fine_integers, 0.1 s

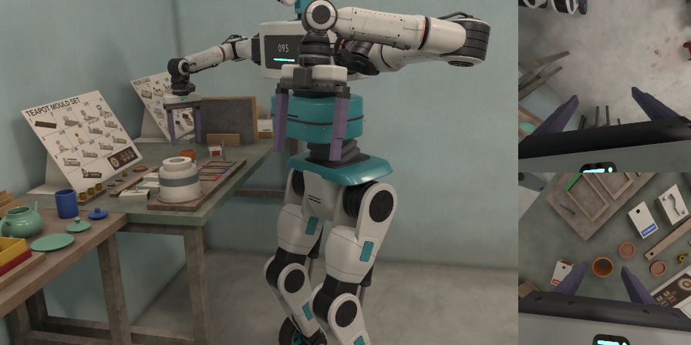R 263 -464 83, 1 1 -100, 99 -17 0, 81. L 405 421 233, 20 6 -98, -26 97 0, 128. Base. Camera 1024 1227 496, -51 -81 -29, -84 55 -6
26265,-46435,8281,-23974,-20263,-140,8088,40523,42128,23339,-3790,29057,426,12800,0,0,0

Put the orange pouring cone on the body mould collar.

25778,-47445,6900,-24019,-20268,-57,8088,40520,42131,23293,-3793,29062,435,12800,0,-1,-3
